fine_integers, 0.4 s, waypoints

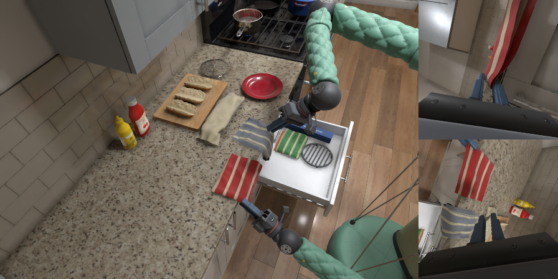R 687 -138 640, 71 0 -71, 66 35 66, 13. L 784 46 427, 77 -54 34, 28 -20 -94, 18. Base. Camera 805 517 1366, 11 -64 -76, -99 -7 -8
68707,-13831,64022,13919,19975,5703,1289,78409,4594,42730,-6819,12963,-18614,1779,0,0,0

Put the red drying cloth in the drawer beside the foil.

68730,-13801,64083,13917,19973,5700,1289,78480,4588,42930,-6978,13383,-18367,0,-2,-5,-2
